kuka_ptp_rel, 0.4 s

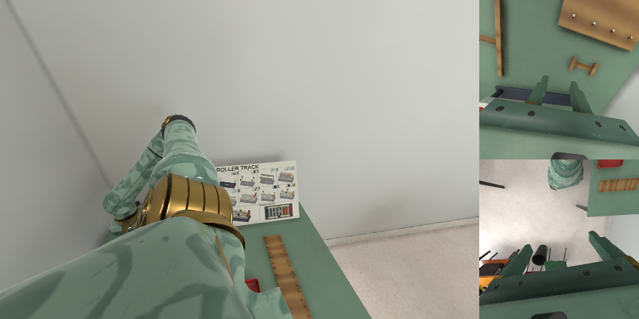R joints 143 33 -102 91 -96 132 -169, 379 -161 1416, 0 0 -100, 0 100 0, 110. L joints -29 96 -105 105 82 56 56, -178 537 925, 0 0 -100, -99 11 0, 42. Torso joints 441. Base. Head 72 32. Camera 63 85 1501, 27 81 -53, 95 -31 0

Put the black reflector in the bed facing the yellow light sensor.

L: PTP_REL {A1 -2.10, A2 -10.23, A3 -1.81, A4 8.55, A5 10.60, A6 10.95, A7 -25.76}
